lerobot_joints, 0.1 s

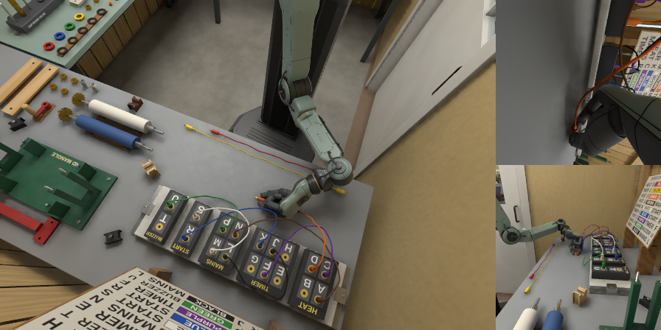R joints -49 13 86 -66 -92 11, 541 190 15, 14 -85 -50, 99 16 1, 0, tips 19 43 148, 22 71 151, 8 53 80, -14 49 71. Torso joints 606. Base. Camera 789 249 852, -36 -19 -91, -50 86 2
{"j1.pos": -49.0, "j2.pos": 12.9, "j3.pos": 85.9, "j4.pos": -66.5, "j5.pos": -92.1, "j6.pos": 11.0, "grip.pos": 0, "thumb_x.pos": 19.5, "thumb_y.pos": 43.0, "thumb_z.pos": 148.5, "index_x.pos": 21.5, "index_y.pos": 71.1, "index_z.pos": 151.0, "middle_x.pos": 8.4, "middle_y.pos": 52.7, "middle_z.pos": 79.7, "ring_x.pos": -13.5, "ring_y.pos": 49.3, "ring_z.pos": 71.4, "t1.pos": 605.5, "forward.pos": 0.0, "left.pos": 0.0, "turn_left.pos": 0.0}

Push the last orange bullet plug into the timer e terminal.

{"j1.pos": -49.0, "j2.pos": 13.0, "j3.pos": 87.0, "j4.pos": -66.3, "j5.pos": -92.7, "j6.pos": 9.7, "grip.pos": 0, "thumb_x.pos": 20.2, "thumb_y.pos": 48.2, "thumb_z.pos": 147.3, "index_x.pos": 23.0, "index_y.pos": 62.6, "index_z.pos": 148.7, "middle_x.pos": 8.4, "middle_y.pos": 52.6, "middle_z.pos": 78.3, "ring_x.pos": -13.5, "ring_y.pos": 49.5, "ring_z.pos": 69.9, "t1.pos": 605.5, "forward.pos": 0.0, "left.pos": 0.0, "turn_left.pos": 0.0}
